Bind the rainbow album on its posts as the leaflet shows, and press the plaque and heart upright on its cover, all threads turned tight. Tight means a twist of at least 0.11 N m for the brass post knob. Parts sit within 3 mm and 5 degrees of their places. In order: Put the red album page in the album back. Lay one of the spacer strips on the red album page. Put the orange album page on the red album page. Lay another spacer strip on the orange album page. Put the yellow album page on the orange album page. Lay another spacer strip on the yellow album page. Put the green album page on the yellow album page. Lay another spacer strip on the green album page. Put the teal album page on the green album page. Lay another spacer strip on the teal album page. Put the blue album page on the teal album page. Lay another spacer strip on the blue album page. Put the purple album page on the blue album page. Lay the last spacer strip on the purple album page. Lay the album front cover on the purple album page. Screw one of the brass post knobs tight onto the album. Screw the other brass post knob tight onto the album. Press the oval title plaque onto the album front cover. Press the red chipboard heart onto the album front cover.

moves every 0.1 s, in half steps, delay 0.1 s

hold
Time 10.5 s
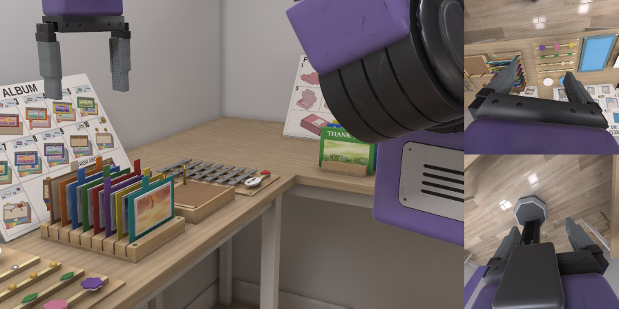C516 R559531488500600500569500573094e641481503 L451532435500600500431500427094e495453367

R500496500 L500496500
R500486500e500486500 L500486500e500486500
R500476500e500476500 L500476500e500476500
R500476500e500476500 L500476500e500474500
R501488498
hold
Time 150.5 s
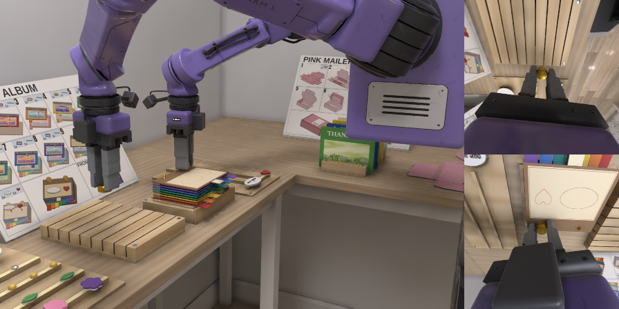C516 R473591547500600500466500406024e541509589 L445580477500600501582500442023e481487412

R500500500500644500500
R502500501500644500500e493470489
R502500501500644500500
R502500501500644500500e492472487
R502500501500644500500
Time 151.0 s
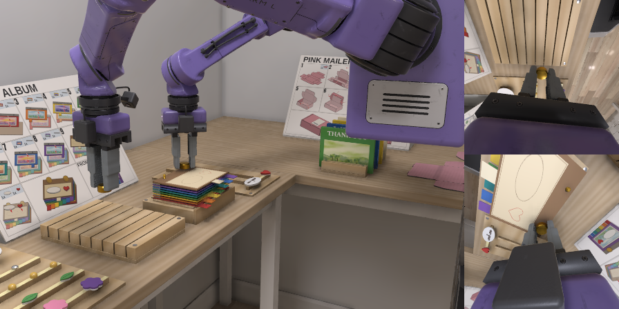C516 R473591547500600500401500488024e539502586 L444580477500600500582500442023e481486412

R502500501500644500500e492468482
R502500501500646500500e490468480
R502500501500646500500
R502500501500646500500e490466475
R502500501500644500500
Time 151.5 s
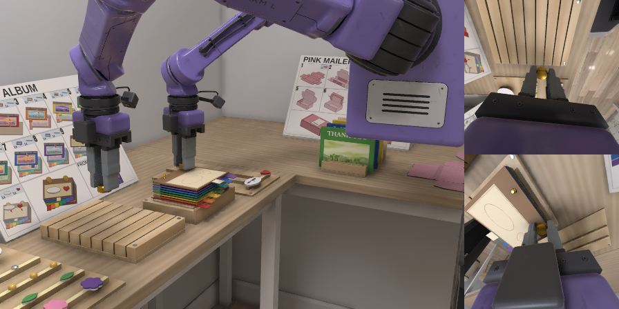C516 R473591547500600500445500583024e537495582 L444580477500600500582500442023e481486412

R502500501500644500500e489468471
R502500501500644500500
R502500501500644500500
R502500501500644500500e491464461
R502500501500644500500
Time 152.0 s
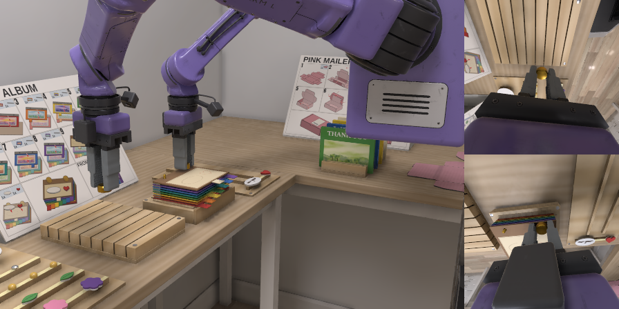C516 R473591547500600500549500587024e535487575 L444580477500600500582500442023e481486412

R502500501500646500500
R500500500500644500500e490470452
R500500500500636500500
R500500500500596500500
hold
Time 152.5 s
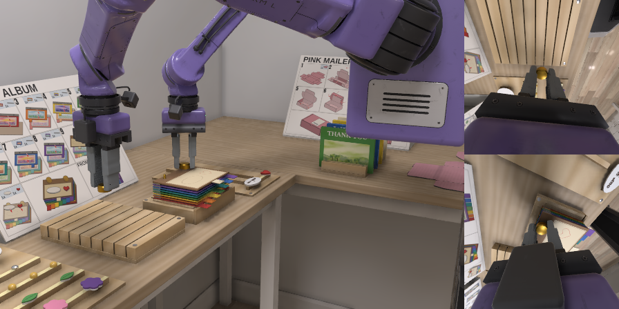C516 R473591547500600500600500499024e533480565 L445580477500600500582500442023e481486412

hold
hold
R500498500500500500500
R500498500500492500510
R500500500500452500509
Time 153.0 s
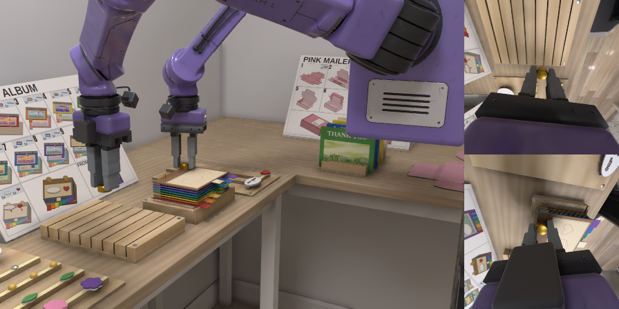C516 R473591547500600500599500487026e532479563 L445580477500600500582500442023e481486412

R500500500500404500500e505522538
R502500501500370500500
R500500500500358500500e511534553
R500500500500356500500
R500500500500356500500e511538546
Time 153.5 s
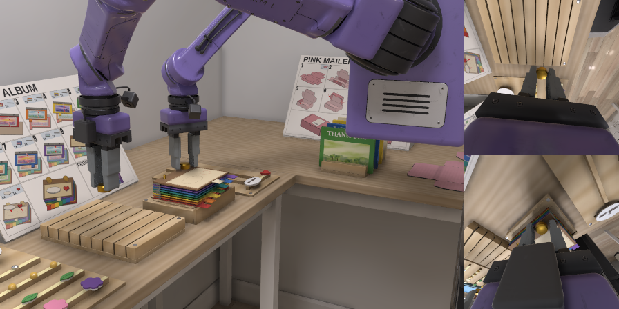C516 R473591547500600500579500561033e534482570 L445580477500600500582500442023e481486412

R500500500500356500500
R500500500500356500500e511538540
R500500500500356500500
R500500500500356500500e511540534
R500500500500356500500
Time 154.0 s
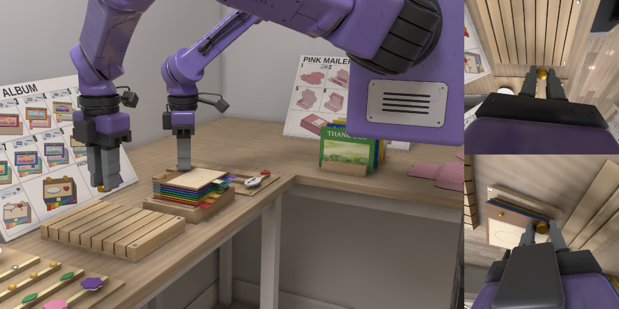C516 R473591547500600500482500598033e536491579 L444580477500600500582500442023e481486412

R500500500500358500500
R500500500500356500500e511534523
R500500500499356502500
R500500500499356502500e510534520
R500500500500356500500e510536519
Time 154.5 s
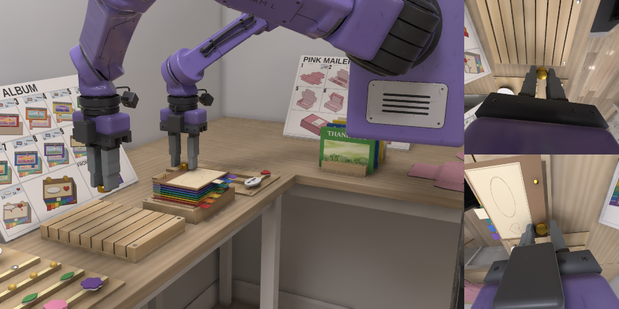C516 R473591547500600500404500529033e538499585 L444580477500600501582500442023e481486412

R500500500500356500500
R500500500500356500500 L500500500
R500500500500356500500e509530512
R500500500500356500500
R500500500500356500500e509532512
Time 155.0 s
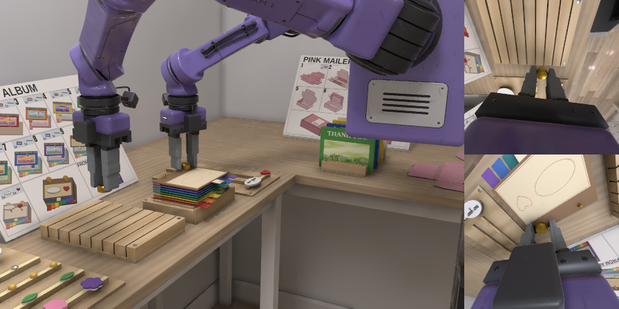C516 R473591547500600500431500428033e540505588 L444580477500600500582500442023e481486412

R500498500499356502500
R502500501499356502500e509530510
R500500500500364500500
R500500500500404500500
R500500500500450500500
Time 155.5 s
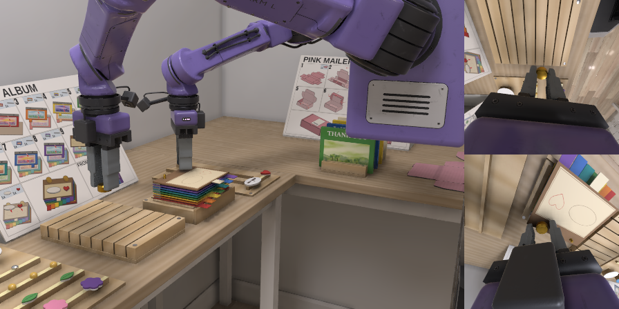C516 R473591547500600500530500404033e541512590 L444580477500600500582500442023e481486412

hold
hold
hold
R500500500500550500485e500498500
R500500500500598500500
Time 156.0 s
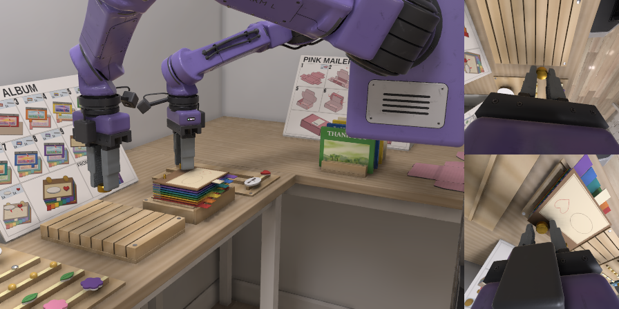C516 R473591547500600500541500409033e542512590 L444580477500600500582500442023e481486412

R500500500500634500500e495476496
R500500500500644500500
R500500500500646500500e494476494
R500500500500646500500
R500500500500644500500
